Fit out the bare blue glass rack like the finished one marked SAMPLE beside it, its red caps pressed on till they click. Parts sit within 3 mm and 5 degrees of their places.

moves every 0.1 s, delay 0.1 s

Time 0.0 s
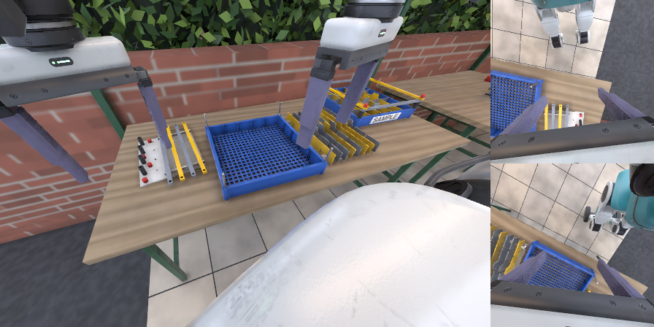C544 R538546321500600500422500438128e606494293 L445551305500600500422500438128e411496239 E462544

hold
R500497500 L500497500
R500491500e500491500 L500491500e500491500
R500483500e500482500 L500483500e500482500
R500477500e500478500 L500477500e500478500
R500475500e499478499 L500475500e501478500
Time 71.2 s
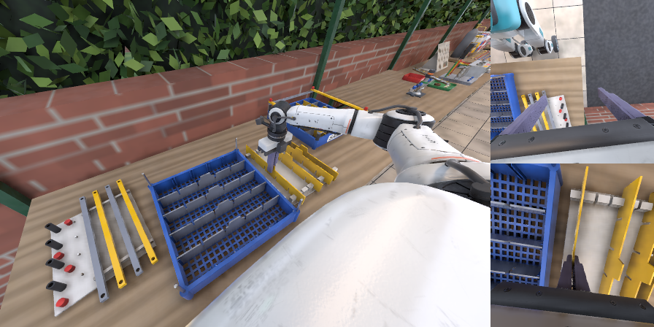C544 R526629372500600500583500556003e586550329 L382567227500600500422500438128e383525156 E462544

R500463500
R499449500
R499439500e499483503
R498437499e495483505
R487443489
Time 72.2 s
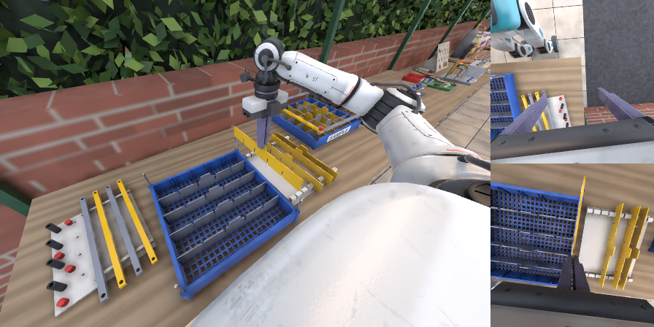C544 R510588359502600499583499556003e576542335 L382567227500600500422500438128e383525156 E462544

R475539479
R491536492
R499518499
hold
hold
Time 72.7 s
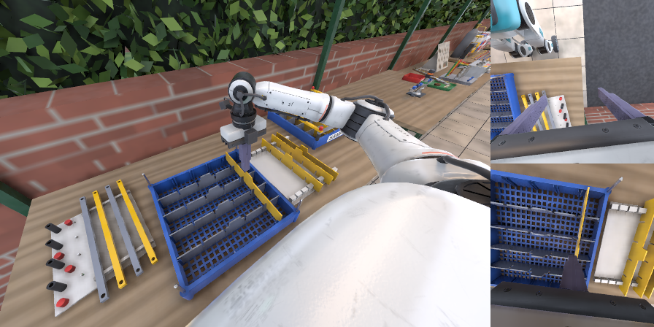C544 R498603349503600497583499555000e569549336 L381567227500600500422500438128e383525156 E462544

R504506503501500501516
R508512506502500502522
R508515506502501502500
R506515504
R503512503
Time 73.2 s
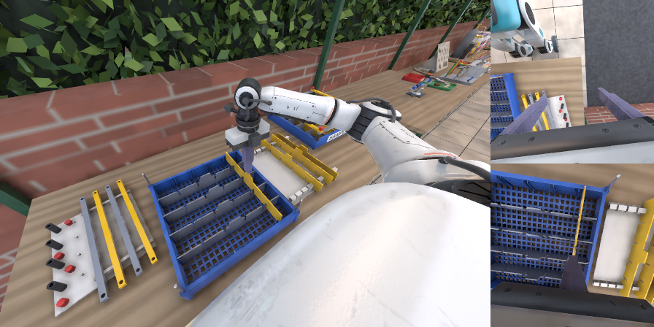C544 R500607351501600499584500555000e573549335 L381567227500600500422500438128e383525156 E462544

R501508501
R501505500
R500503500
hold
R500501500
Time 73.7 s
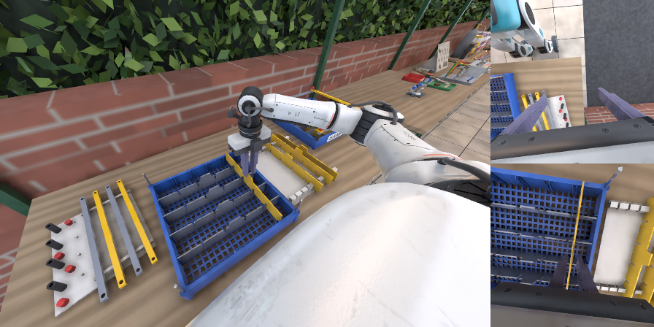C544 R501611352500600500584500554022e574551334 L382567227500600500422500438128e383525156 E462544

hold
hold
hold
R500506500501500501500
R500513500
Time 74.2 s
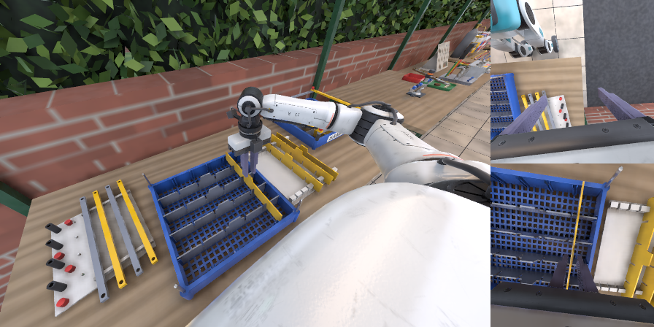C544 R501612352500600500584500554022e574551334 L382567227500600500422500438128e383525156 E462544

R501519500
R500521500
R500519500
R500515500
R500509500
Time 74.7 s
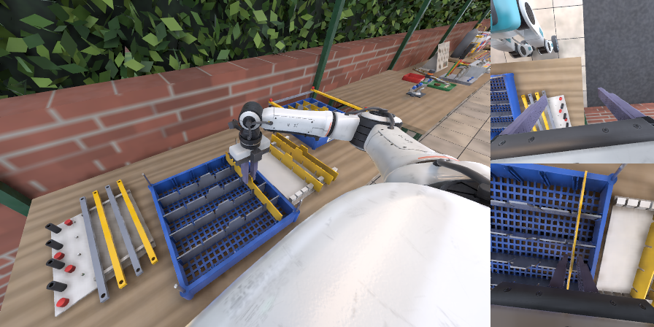C544 R502622352500600500584500554022e575554333 L382567227500600500422500438128e383525156 E462544

hold
hold
R500500500500500500478
hold
hold
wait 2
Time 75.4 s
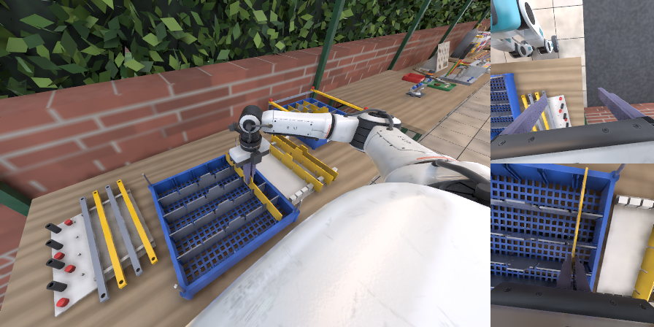C544 R502623352500600500584500554003e575554333 L382567227500600500422500438128e383525156 E462544

hold
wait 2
R500492500
R500485500
R500479500499499499500
R500477499498499499500
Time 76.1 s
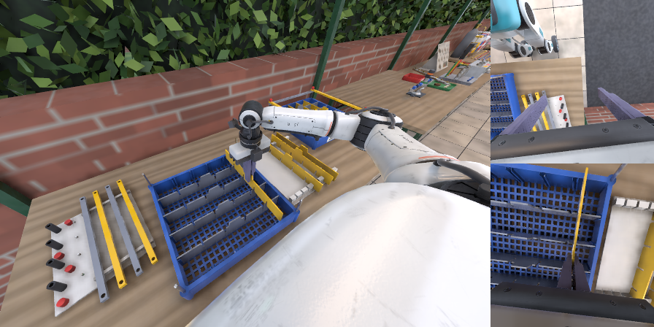C544 R502619352500600500584500555003e575553333 L382567227500600500422500438128e383525156 E462544

R496483497498500499500
R492491495499500499500
R492497496
R494500497
R496501498
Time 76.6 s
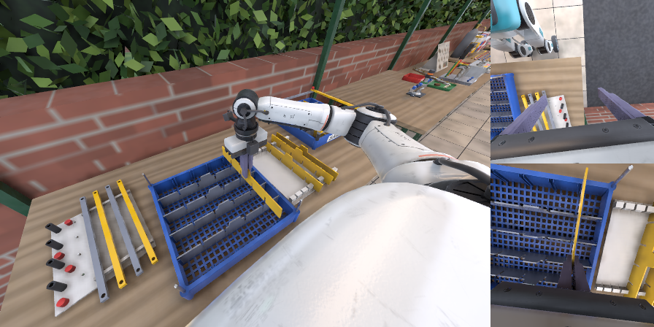C544 R499613350501600498583500555003e571552335 L382567227500600500422500438128e383525156 E462544

R497501498
hold
hold
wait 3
R500503500
R501506499499500499500
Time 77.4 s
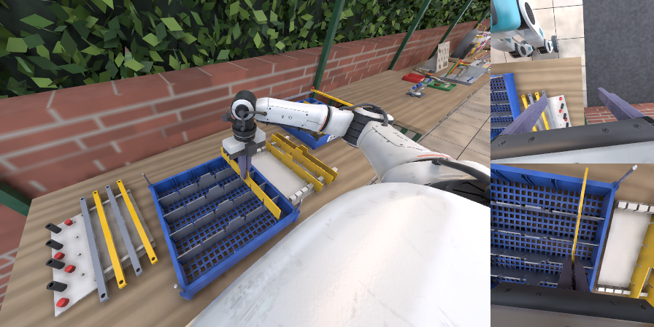C544 R498613350501600498583500555003e570552335 L382567227500600500422500438128e383525156 E462544

R500507499
R500507500
R499506501
R498504502
R499505501502500501500
